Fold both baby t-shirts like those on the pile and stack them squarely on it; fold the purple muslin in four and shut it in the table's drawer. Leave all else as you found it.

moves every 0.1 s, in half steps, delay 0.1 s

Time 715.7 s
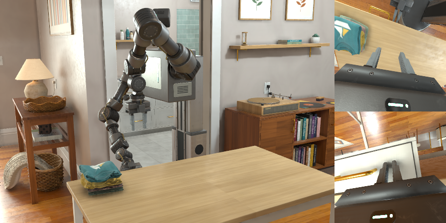C512 R459685673541542419589500545013e408618775 L462608657501600500586499551050e478488623

hold
hold
hold
hold
hold
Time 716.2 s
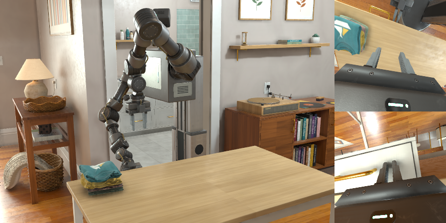C512 R459685673541542419589500545013e408618775 L463608656501600500586499551050e478488623

R497500507
R491498520500500500508
R478494541
R469488561501500502515
R458484574504500502500
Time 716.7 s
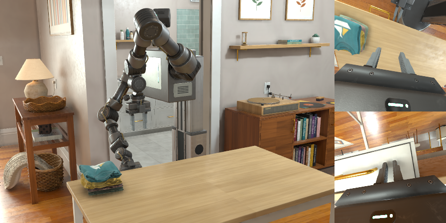C512 R457684677541542419589500545021e406618779 L463608656501600500586499551050e478488623

R455478580508498505506e438466565
R449472579514498508500e429452561
R446466577520500509507e428444555
R445460575522500510500
R444452573522500510506
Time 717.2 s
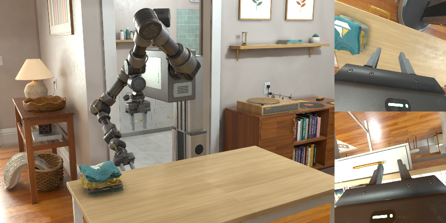C512 R445679696539551423589500546041e391609794 L463608656501600500586499551050e478489623

R441446570523498512500
R442444567523498512504
R445442561523498512500e443416525
R449442558525500511500e446412516
R451438555526500512500
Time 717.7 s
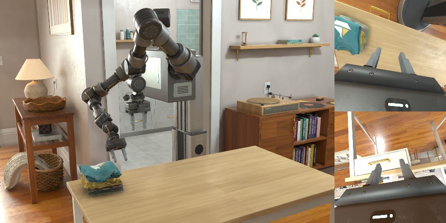C512 R431666713533568435589501546051e376591805 L463608656501600500586499551050e478489623

R453436554527498514504
R452432552528498516500
R452428552530498515500
R453424549530498515500e465380460
R453420546530498515504
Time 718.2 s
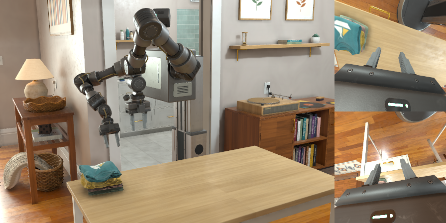C512 R420649726525584452588501547055e365568805 L463608656501600500586499551050e478488623

R456416543530498515500
R457414542530498515500
R461418537528498516500
R466426529524498513500
R476444519520498509500
